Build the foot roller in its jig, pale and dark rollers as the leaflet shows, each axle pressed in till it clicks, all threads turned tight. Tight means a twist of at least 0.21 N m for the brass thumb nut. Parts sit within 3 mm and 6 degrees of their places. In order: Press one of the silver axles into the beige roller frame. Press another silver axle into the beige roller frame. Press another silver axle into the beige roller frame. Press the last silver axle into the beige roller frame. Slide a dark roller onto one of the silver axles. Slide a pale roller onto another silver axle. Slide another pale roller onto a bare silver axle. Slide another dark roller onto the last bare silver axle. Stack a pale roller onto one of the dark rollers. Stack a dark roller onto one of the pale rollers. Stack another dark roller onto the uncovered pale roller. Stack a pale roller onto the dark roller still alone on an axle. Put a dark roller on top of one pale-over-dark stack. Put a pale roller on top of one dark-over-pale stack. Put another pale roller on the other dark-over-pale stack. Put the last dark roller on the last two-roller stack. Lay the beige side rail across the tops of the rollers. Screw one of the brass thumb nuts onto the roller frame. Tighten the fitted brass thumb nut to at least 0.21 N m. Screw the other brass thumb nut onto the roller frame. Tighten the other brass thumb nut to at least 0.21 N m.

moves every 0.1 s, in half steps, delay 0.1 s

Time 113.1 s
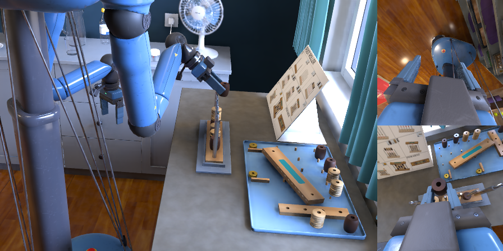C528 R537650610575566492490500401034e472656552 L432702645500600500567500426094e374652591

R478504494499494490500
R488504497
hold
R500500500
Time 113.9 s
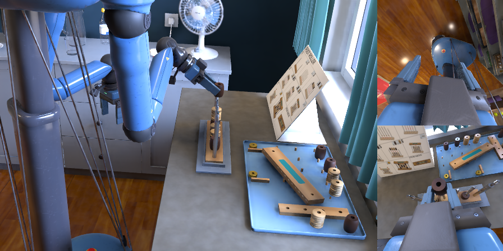C528 R533651609578562495493500400034e469657547 L432702645500600500567500426094e374652591

R500534500500500507500
R500536500
R500554500
R500570500
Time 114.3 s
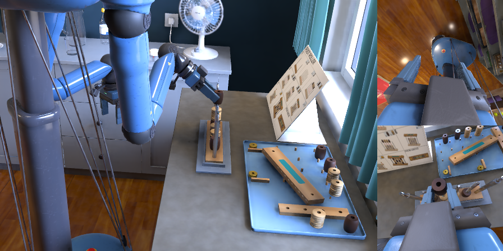C528 R533659609576565495493500400034e469658544 L432702645500600500567500426094e374652591

R500580500
R500582500
R500566500
R502544501
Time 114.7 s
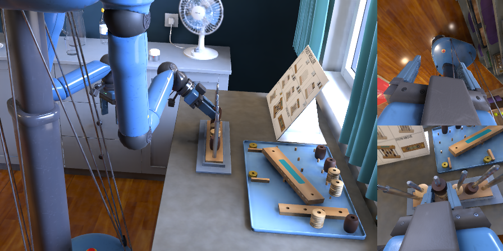C528 R533676608576565494493500400034e467659538 L432702645500600500567500426094e374652591

R501522498
hold
hold
R502502501499500502510
R502502501499500502506
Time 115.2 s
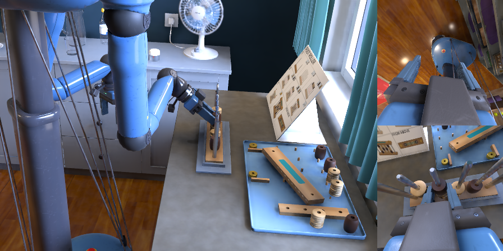C528 R533680608576565495493500400034e466659536 L432702645500600500567500426094e374652591

hold
hold
R501500503
hold
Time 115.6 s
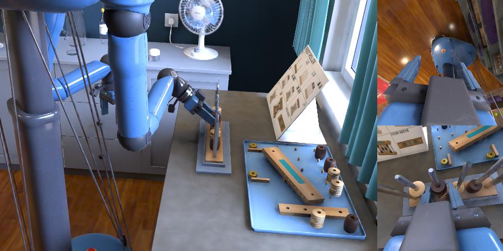C528 R533681608576565495493500400040e466659536 L432702644500600500567500426094e374652591

hold
hold
hold
hold
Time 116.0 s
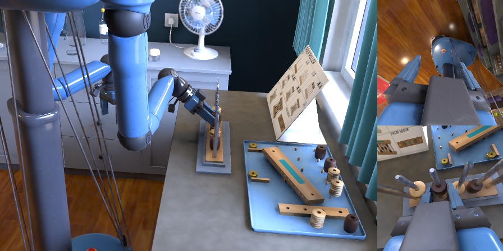C528 R533681608576565495493500400040e466659537 L432702645500600500567500426094e374652591

L500498500
R500488500e500490500 L500490500e500490500
R500472500e500472500 L500474500e500474500
R500460500e500460500 L500460500e500462500
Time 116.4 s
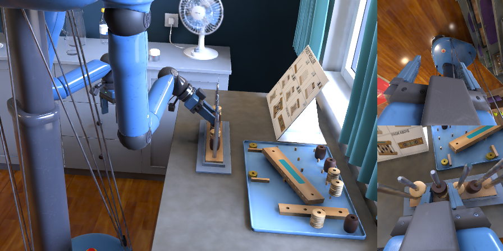C528 R533679608576565495493500400040e466658537 L432700645500600500567500426094e374651591

R500458500e500458500 L500458500e500458500
R499466502e500464500 L500466500e500464500
R499482502e500478500 L500482500e500478500
R500496500 L500496500
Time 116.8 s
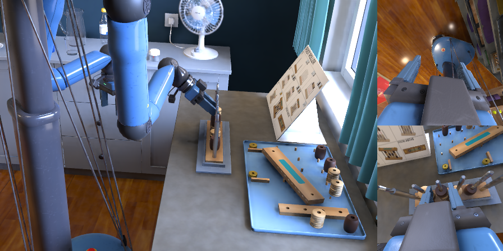C528 R533670609576565495493500400040e466649537 L432692645500600500567500426094e374643591

hold
hold
hold
R479498499
R461496500502500501514
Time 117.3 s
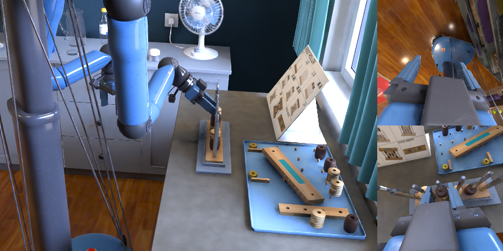C528 R533670609576565495493500400040e466649536 L432692645500600500567500426094e374642591

R455490497
R465478489501500503500
R487458474500500504500
R513442459500500507500
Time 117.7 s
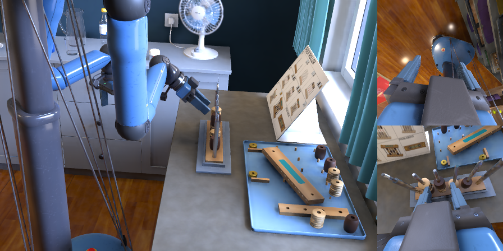C528 R525668608575566495493501400054e465649534 L432692645500600500567500426094e374642591

R534440443500502507500
R549446433500502507500
R558462425
R561476420500500504500
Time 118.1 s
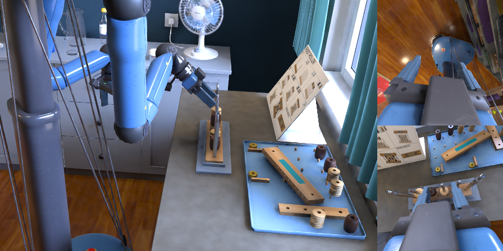C528 R531656596571570496493501400054e465649531 L432692645500600500567500426094e374642591

R563490421
R566500420499502502500
R566510420499502502500
R567518421
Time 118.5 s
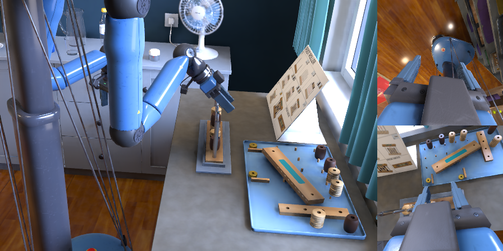C528 R545653578569572496493501400054e461649525 L432692645500600500567499426094e374642591

R566524423499500502500
R566528423
R567532426
R566536427
